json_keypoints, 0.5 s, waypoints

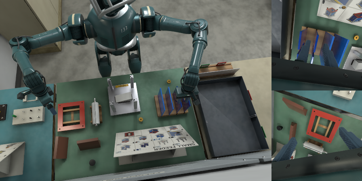R 495 -378 277, 24 -8 -97, -84 -51 -16, 110. L 550 339 220, 18 0 -98, -1 -100 -1, 32. Base. Camera 827 38 1209, -35 4 -93, 13 99 0
{"right": {"points": [466.9, -369.0, 393.7, 549.9, -345.1, 288.1, 440.3, -411.6, 266.8]}, "left": {"points": [527.9, 338.3, 337.9, 549.7, 312.6, 219.8, 550.1, 365.1, 220.1]}, "base": [0.0, 0.0, 0.000]}

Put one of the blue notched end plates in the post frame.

{"right": {"points": [466.9, -369.0, 393.8, 549.9, -345.1, 288.2, 440.3, -411.6, 266.9]}, "left": {"points": [520.8, 338.6, 269.1, 543.0, 311.9, 151.2, 543.4, 364.4, 151.1]}, "base": [-0.1, 0.0, 0.000]}
